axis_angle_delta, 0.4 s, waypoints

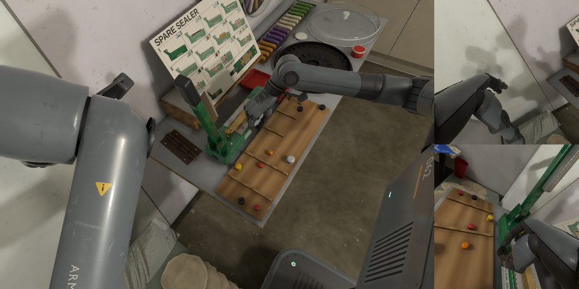R 484 -305 938, 0 0 -100, 53 85 0, 6, tips 16 30 123, 25 62 124, 6 44 65, -13 41 58. L 584 167 1311, 0 0 -100, -100 0 0, 96, tips 17 13 122, 29 -106 123, 6 -107 125, -18 -107 121. Base. Camera 265 214 1660, 34 -44 -83, -85 -53 -7

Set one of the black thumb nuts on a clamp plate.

right position: 6.1 1.0 2.1; rotation: 0.00 0.00 1.00 14.0; gripper: 0.0; thumb: 0.2 1.2 -0.3; index: -0.1 -1.1 -0.3; middle: 0.0 0.1 -0.2; ring: 0.0 0.0 -0.1
left position: -0.1 0.0 0.1; rotation: 0.31 0.95 -0.03 0.2
base: 0.0 0.0 0.0
